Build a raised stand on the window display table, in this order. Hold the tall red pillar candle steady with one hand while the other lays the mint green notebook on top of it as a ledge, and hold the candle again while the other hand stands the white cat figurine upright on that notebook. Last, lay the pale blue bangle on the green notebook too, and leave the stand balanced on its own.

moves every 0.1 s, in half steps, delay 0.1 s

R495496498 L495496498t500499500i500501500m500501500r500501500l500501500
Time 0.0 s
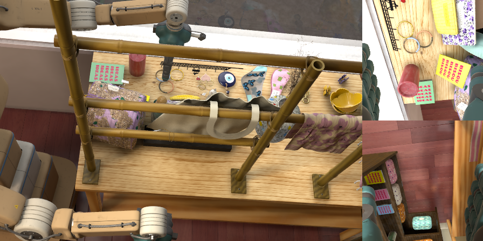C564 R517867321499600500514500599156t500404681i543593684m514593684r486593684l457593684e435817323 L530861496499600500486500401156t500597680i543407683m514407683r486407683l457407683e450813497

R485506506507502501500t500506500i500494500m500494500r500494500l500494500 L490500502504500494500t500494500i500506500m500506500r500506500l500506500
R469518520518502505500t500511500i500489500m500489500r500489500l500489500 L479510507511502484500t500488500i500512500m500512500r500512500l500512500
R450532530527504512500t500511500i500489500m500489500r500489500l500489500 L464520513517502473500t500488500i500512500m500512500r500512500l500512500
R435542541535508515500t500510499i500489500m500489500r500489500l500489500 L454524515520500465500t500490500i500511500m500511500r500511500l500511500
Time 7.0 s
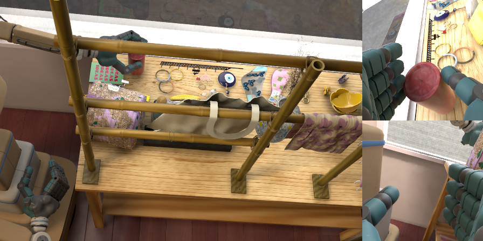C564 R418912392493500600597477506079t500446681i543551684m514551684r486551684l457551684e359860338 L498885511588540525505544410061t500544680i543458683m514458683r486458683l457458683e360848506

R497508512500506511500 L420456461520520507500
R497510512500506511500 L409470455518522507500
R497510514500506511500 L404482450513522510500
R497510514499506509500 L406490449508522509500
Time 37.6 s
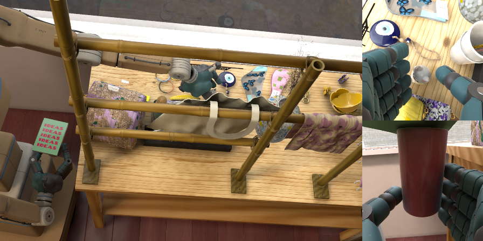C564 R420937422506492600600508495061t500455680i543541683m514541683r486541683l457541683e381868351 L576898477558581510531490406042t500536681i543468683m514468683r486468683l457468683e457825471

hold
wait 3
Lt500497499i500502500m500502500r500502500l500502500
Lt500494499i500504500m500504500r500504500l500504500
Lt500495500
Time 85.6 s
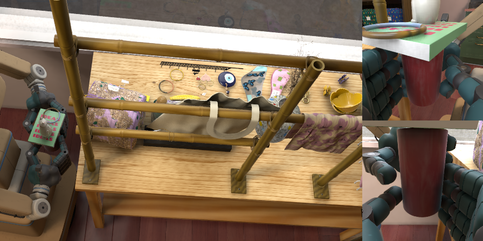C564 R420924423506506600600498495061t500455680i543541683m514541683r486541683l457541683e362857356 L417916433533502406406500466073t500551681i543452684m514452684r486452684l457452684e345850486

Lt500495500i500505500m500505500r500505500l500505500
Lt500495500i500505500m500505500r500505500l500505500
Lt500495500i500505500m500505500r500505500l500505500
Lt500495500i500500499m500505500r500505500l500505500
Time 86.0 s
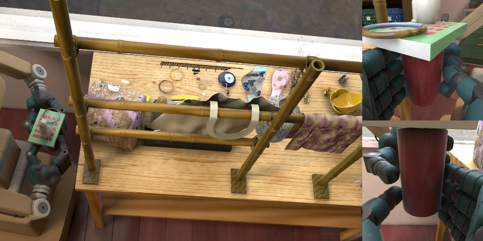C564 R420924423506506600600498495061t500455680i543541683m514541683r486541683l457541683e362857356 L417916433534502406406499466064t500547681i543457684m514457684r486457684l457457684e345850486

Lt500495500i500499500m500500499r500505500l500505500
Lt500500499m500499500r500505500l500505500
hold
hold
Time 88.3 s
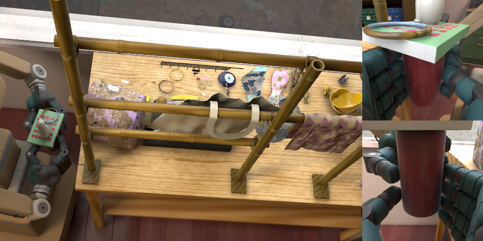C564 R420924423506506600600497495064t500452680i543542683m514542683r486542683l457542683e363857356 L417916433534502406406499466058t500544680i543460683m514460683r486460683l457460683e345850486

R497498499t500498500i500503500m500503500r500503500l500503500
Rt500494500i500507500m500507500r500507500l500507500
Rt500494500 L499494498
hold
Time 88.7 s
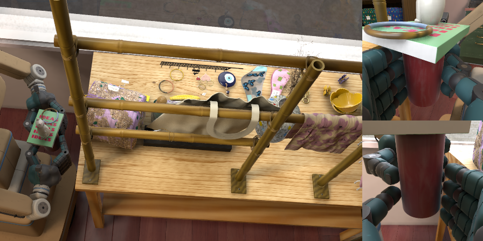C564 R420924423506506600600498494072t500449680i543546683m514546683r486546683l457546683e362857356 L417916433534502406406499466058t500544680i543460683m514460683r486460683l457460683e345850486

Rt500499500
hold
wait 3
R497500499
hold
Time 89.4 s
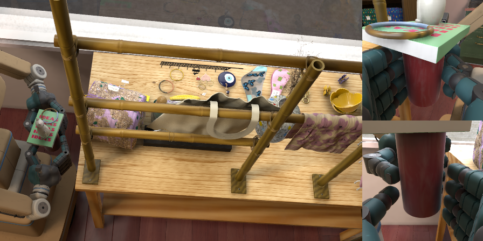C564 R420924423506506600600498495077t500446680i543549683m514549683r486549683l457549683e363857356 L417916433533502406406500466058t500544680i543460683m514460683r486460683l457460683e345850486

hold
hold
L499488503500498500500
L501480506499494503500
L498472510499490503500
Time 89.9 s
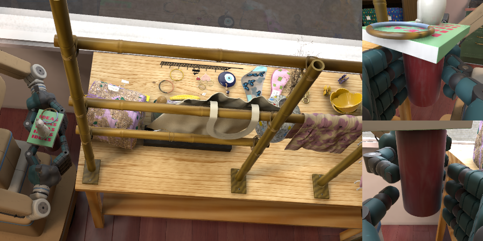C564 R420924423506506600600498495077t500446680i543549683m514549683r486549683l457549683e363857356 L417915434535502406406499465058t500544680i543460683m514460683r486460683l457460683e343849486

L497464512499488503500
L500454515499484503500
L503448518499482503500
L503442523498478501500
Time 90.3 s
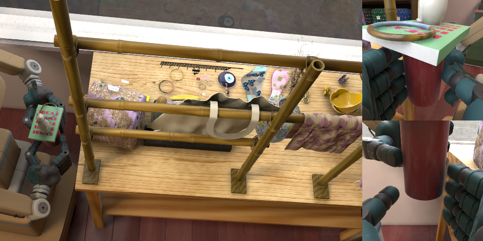C564 R420924423506506600600498495077t500446680i543549683m514549683r486549683l457549683e363857356 L418909436542503409409497458058t500544680i543460683m514460683r486460683l457460683e336846487

L507436525497476499500
L509430527497472499500
L512424528497470499500
L515424529497470499500
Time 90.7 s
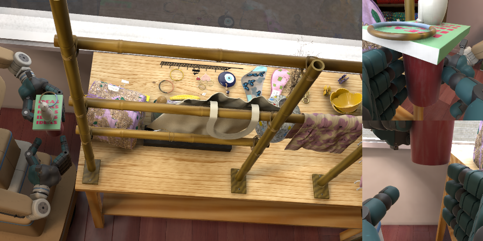C564 R420924423506506600600498495077t500446680i543549683m514549683r486549683l457549683e363857356 L420896442557504418418496443058t500544680i543460683m514460683r486460683l457460683e323838488

L519424529499470498500
L521424528499470498500
L522424530497470497500
L523426529497468497500
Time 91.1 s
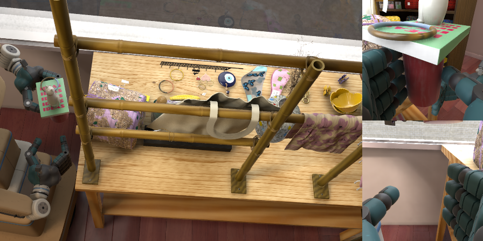C564 R420924423506506600600498495077t500446680i543549683m514549683r486549683l457549683e363857356 L424881449574504433433496426058t500544680i543460683m514460683r486460683l457460683e311828486

L526426530499468498500
L529428531499470498500
L531430532499470498500
R499498498 L534432533498470496500
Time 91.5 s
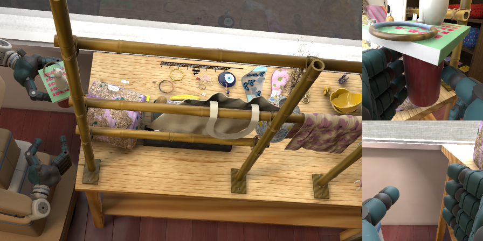C564 R420924423506506600600498495077t500446680i543549683m514549683r486549683l457549683e363857356 L431866456587504451451496413058t500544680i543460683m514460683r486460683l457460683e304820483

L538434532498468496500
L542440532499468498500
L545444533499470498500
L549454533499472498500
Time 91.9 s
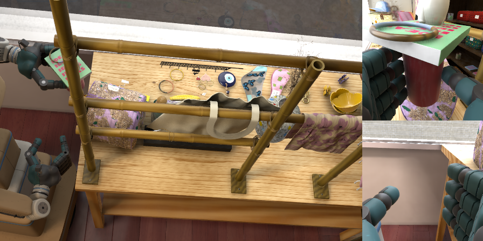C564 R420924423506506600600498495077t500446680i543549683m514549683r486549683l457549683e363857356 L440851466596504474474496404058t500544680i543460683m514460683r486460683l457460683e301819478

L553464532499472498500
L551474528501476497500
L547484523501480497500
L540492518501484497500
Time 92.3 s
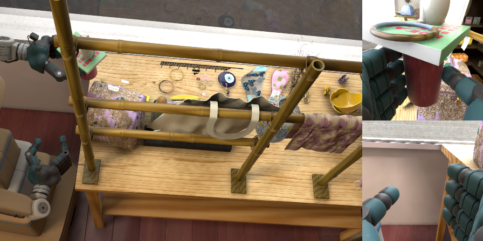C564 R420924423506506600600498495077t500446680i543549683m514549683r486549683l457549683e363857356 L451845473600504491492496400058t500544680i543460683m514460683r486460683l457460683e306826475

L532496514501486497500
L524496511499488498500
L518496505499492498500
L509496501
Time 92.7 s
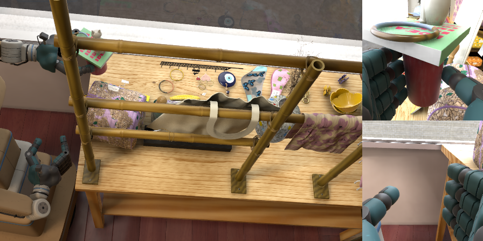C564 R420924423506506600600498494077t500446680i543549683m514549683r486549683l457549683e363857356 L458845477600504501501496400058t500544680i543460683m514460683r486460683l457460683e311832472

hold
hold
hold
L497500499500498500500
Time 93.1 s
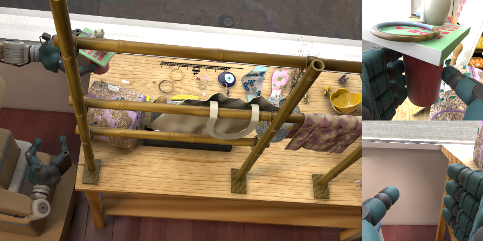C564 R420924423506506600600498495077t500446680i543549683m514549683r486549683l457549683e363857356 L459846477600504502502496400058t500544680i543460683m514460683r486460683l457460683e312832472

L497504503499498503500
L497500503499498503500
L498496501
hold
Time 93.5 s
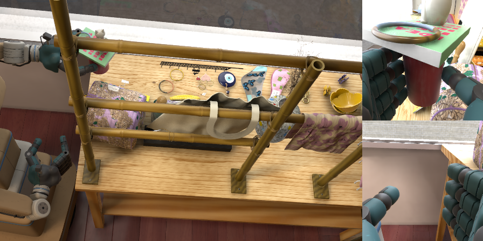C564 R420924423506506600600498495077t500446680i543549683m514549683r486549683l457549683e363857356 L459847479600506503504495400058t500544680i543460683m514460683r486460683l457460683e312832473

hold
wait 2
L498492496
hold
hold
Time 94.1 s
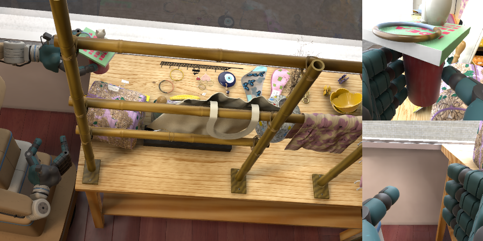C564 R420924423506506600600498495077t500446680i543549683m514549683r486549683l457549683e363857356 L459847479600506504504495400058t500544680i543460683m514460683r486460683l457460683e312832473

hold
L497496499
Re500500500 L498500501500498500500e501502502
L502502506
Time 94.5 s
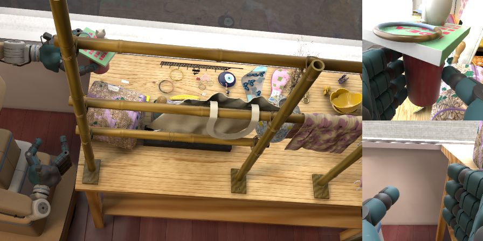C564 R419925423505507600600498495077t500446680i543549683m514549683r486549683l457549683e361859357 L459848479600506504504495400058t500544680i543460683m514460683r486460683l457460683e312833474

L511496500499496498500
L515502504501496497500
L515496504502498495500
L513498505500498496500
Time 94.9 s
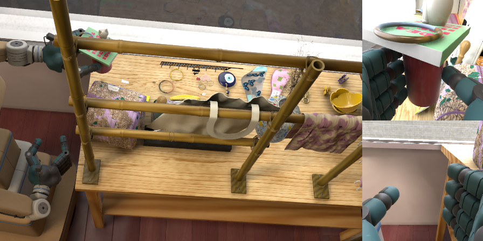C564 R420924423506506600600498494077t500446680i543549683m514549683r486549683l457549683e363857356 L462848480600506506506496400058t500544680i543460683m514460683r486460683l457460683e314834474

L513498505499496494500
L517502510500496496500
L526516519500492496500
L536530532501490497500
